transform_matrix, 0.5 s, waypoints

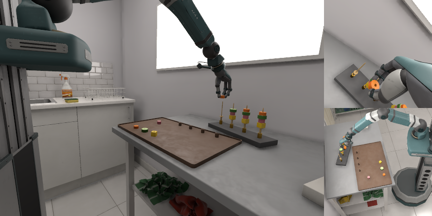R 767 72 202, -1 0 -100, 100 8 -1, 20, tips 16 28 124, 23 63 125, 6 63 126. Base. Camera 185 -549 257, 37 92 -16, 93 -37 2
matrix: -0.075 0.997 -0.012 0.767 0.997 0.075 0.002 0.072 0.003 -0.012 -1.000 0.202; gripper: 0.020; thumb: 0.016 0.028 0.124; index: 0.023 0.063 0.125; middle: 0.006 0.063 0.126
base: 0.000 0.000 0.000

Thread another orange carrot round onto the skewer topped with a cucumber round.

matrix: -0.043 0.999 0.001 0.831 0.999 0.043 -0.002 0.050 -0.002 0.001 -1.000 0.207; gripper: 0.005; thumb: 0.016 0.035 0.122; index: 0.024 0.061 0.125; middle: 0.006 0.059 0.124
